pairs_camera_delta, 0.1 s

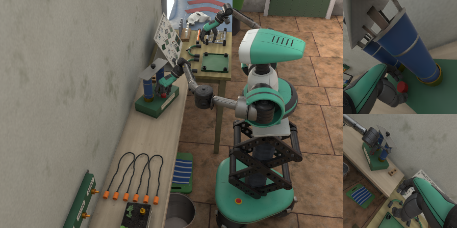R 231 -454 2080, 2 74 67, -100 6 -3, 42, tips 15 18 125, 24 75 125, 7 76 126, -10 40 66, -21 39 60. L -48 -123 1997, -9 80 59, 93 -15 34, 40, tips 15 -19 124, 24 -74 125, 6 -75 126, -9 -40 66, -21 -39 59. Base. Camera 1316, -2 -75 -66

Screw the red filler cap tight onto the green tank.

R: position x=+0 y=+0 z=-1 grip=+1 thumb thumb_x=+0 thumb_y=+0 thumb_z=+0 index index_x=+0 index_y=+0 index_z=+0 ring ring_x=+0 ring_y=+0 ring_z=+0 little little_x=+0 little_y=+0 little_z=+0 | L: position x=+1 y=+2 z=+0 rotation rx=-0.6 ry=-0.8 rz=-1.2 grip=+1 thumb thumb_x=+0 thumb_y=+0 thumb_z=+0 index index_x=+0 index_y=+0 index_z=+0 middle middle_x=+0 middle_y=+0 middle_z=+0 ring ring_x=+0 ring_y=+0 ring_z=+0 little little_x=+0 little_y=+0 little_z=+0 | base forward=+0 left=+0 turn_left=+0.0
